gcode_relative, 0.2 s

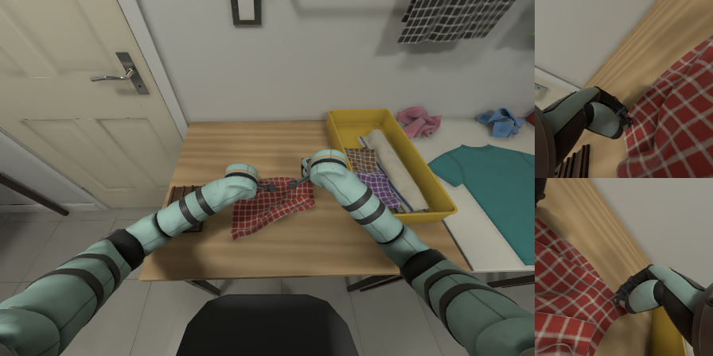R 514 -125 43, 4 -5 -100, 100 7 3, 0, tips 15 38 103, 18 47 105, 4 42 103. L 502 77 10, 2 4 -100, -97 -23 -3, 0, tips 14 -39 100, 17 -50 104, 3 -50 103. Base. Head 0 46. Camera 142 0 550, 59 0 -81, 0 -100 0

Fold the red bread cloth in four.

T2 G91 G1 X-1.9 Y-0.4 Z-0.6
T2 M100 (thumb) 0.9 -5.1 -2.7
T2 M100 (index) -0.2 5.0 -2.1
T2 M100 (middle) -0.1 3.1 -1.0
